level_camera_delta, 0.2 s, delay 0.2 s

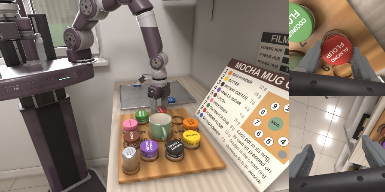R -326 107 440, 0 100 0, 80 0 61, 94. L 51 377 677, 0 100 0, 72 0 70, 58. Base. Camera 436, -2 41 91, 100 5 0

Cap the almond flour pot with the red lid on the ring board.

R500500500 L500500500500500500490 B500500500
